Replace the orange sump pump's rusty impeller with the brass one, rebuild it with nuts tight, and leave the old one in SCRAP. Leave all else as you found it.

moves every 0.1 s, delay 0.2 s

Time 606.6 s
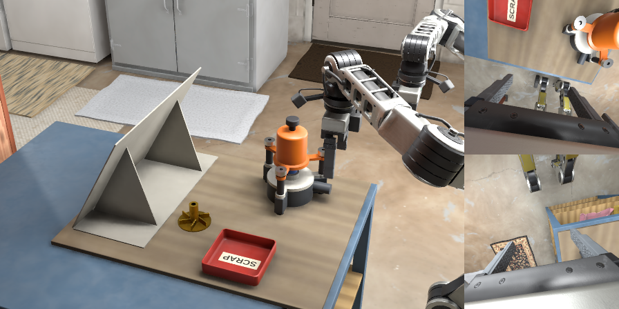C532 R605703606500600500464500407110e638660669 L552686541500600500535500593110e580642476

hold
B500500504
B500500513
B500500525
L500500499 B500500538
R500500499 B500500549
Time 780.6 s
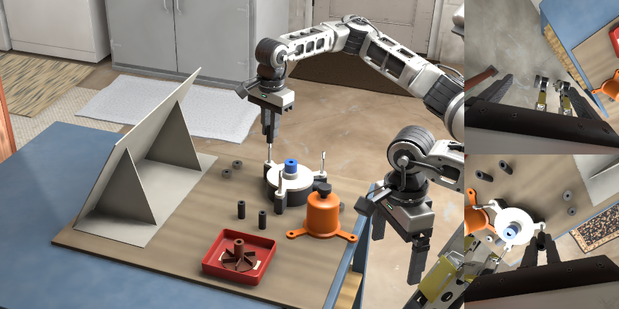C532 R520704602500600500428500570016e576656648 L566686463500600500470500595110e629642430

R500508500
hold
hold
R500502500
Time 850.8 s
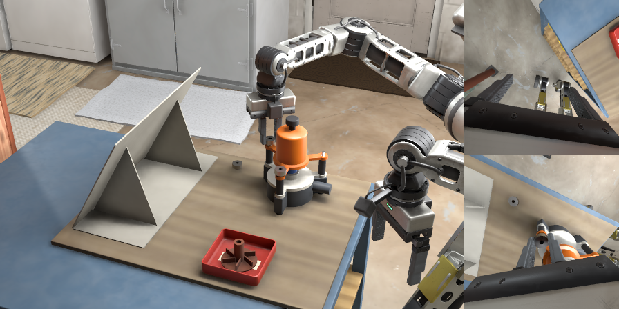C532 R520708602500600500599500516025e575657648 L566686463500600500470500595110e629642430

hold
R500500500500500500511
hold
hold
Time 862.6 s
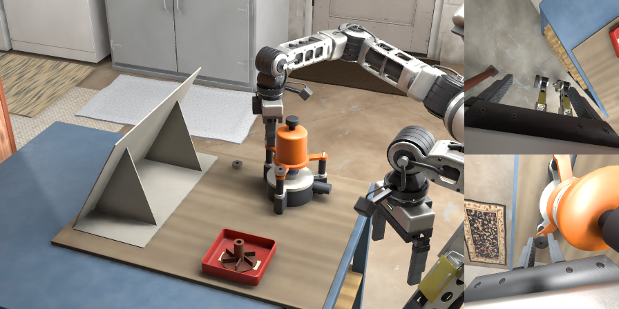C532 R520709602500600500494500400025e575662649 L566686463500600500470500595110e629642430

R500500501500552500500
R500500501500552500500
R500500501500552500500
R500500501500552500500
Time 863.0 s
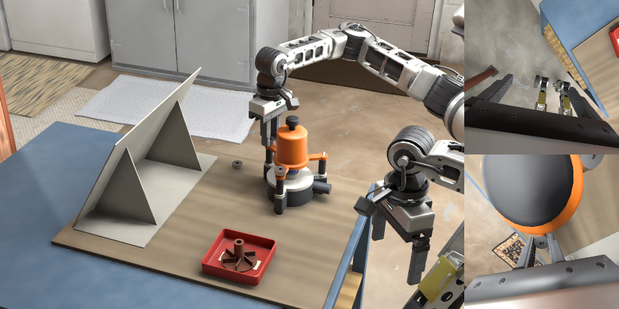C532 R520709602500600500425500434025e575661649 L566686463500600500470500595110e629642430

R500500501500552500500e501496500
R500500501500552500500
R500500501500553500500
R500500501500553500500
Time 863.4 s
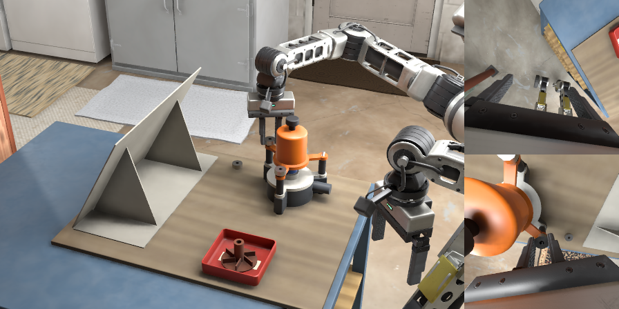C532 R520709602500600500400500506025e575660649 L566686463500600500470500595110e629642430

R501500501500552500500
R501500501500552500500e502495500
R501500501500552500500
R501500501500552500500
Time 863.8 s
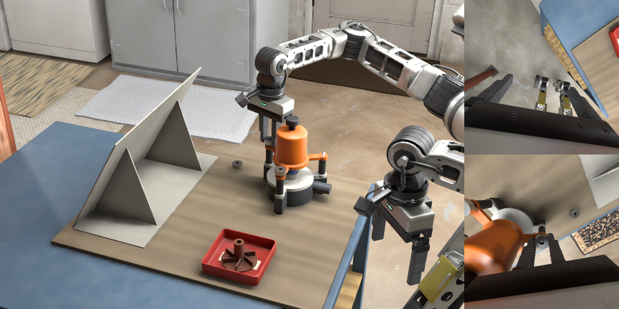C532 R520709602500600500434500575025e575660649 L566686463500600500470500595110e629642430

R501500501500552500500
R501500501500552500500
R501500500500552500500e501496500
R501500500500552500500
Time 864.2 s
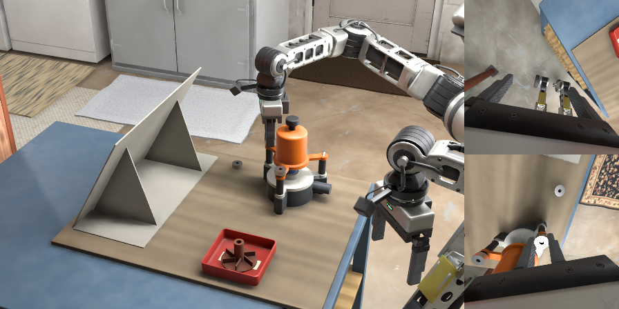C532 R520709602500600500506500600025e575659649 L566686463500600500470500595110e629642430

R501500500500552500500
R501500500500552500500
R501500500500552500500
R501500500500552500500e501495499
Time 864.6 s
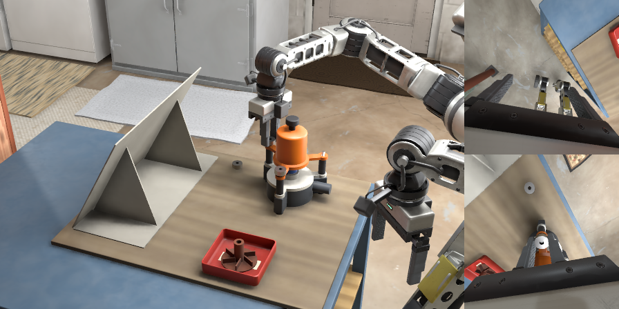C532 R520709602500600500575500566025e575658649 L566686463500600500470500595110e629642430

R501500500500552500500
R500500500500548500500
R500500500500530500500
R500500500500511500500
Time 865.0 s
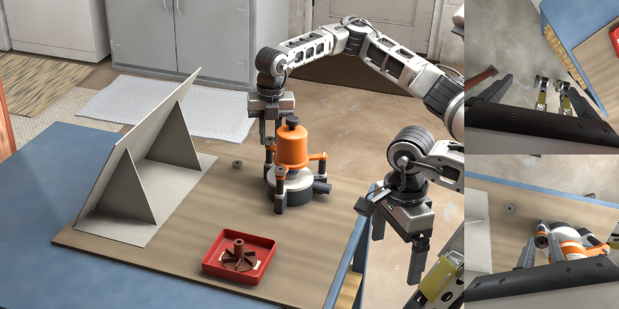C532 R520709602500600500600500494025e576657649 L566686463500600500470500595110e629642430

hold
hold
R500500500500500500511
hold
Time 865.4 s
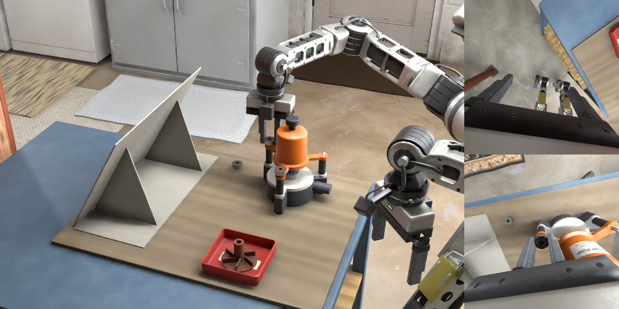C532 R520709602500600500595500467025e576657649 L566686463500600500470500595110e629642430

R500499500500496500500
R500499500500478500500
R500500500500459500500
R500501500500450500500e500500500
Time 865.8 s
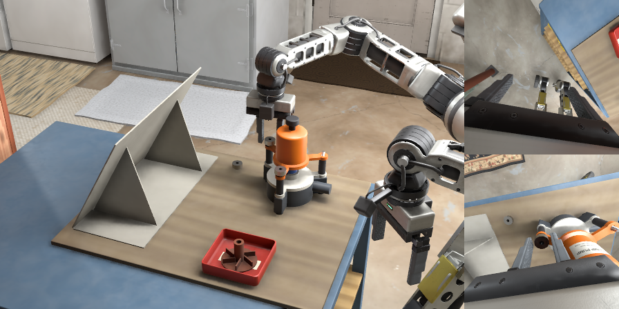C532 R520709602500600500595500469036e576657649 L566686463500600500470500595110e629642430

R500501500500448500500
R500499500500448500500
R500500500500448500500
R500500500500448500500
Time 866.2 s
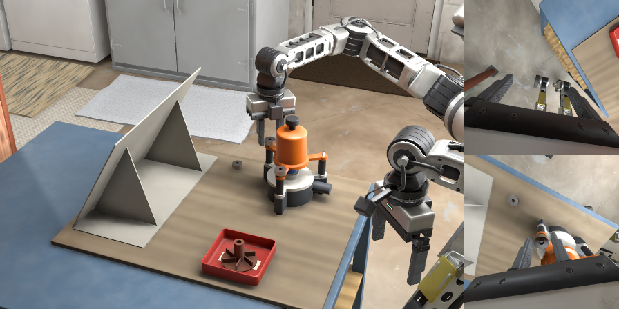C532 R520709602500600500593500537036e575657649 L566686463500600500470500595110e629642430

R500500500500448500500e500500500
R500500500500448500500
R500500500500448500500
R500500500500448500500
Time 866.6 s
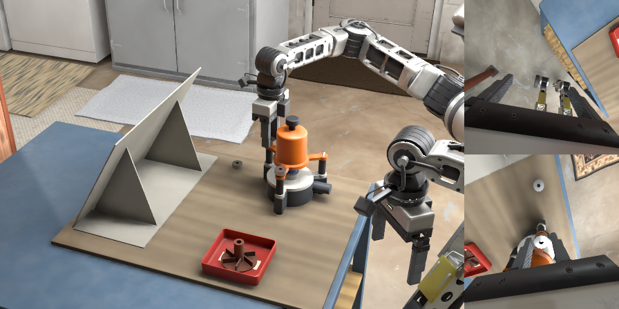C532 R520709602500600500539500592036e575659649 L566686463500600500470500595110e629642430

R500500500500448500500
R500500500500448500500e500500500
R500500500500448500500
R500500500500448500500
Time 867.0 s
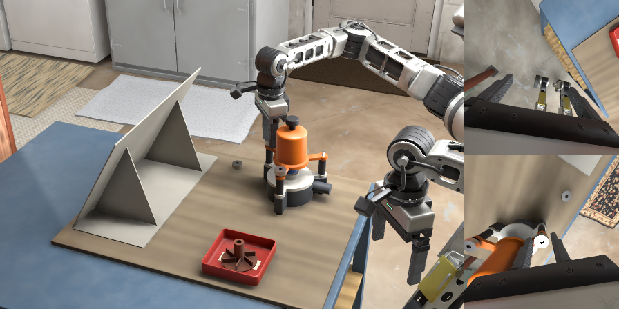C532 R520709602500600500463500593036e575660649 L566686463500600500470500595110e629642430

R500501500500448500500
R500500500500448500500e500500500
R500500500500448500500
R500499500500448500500
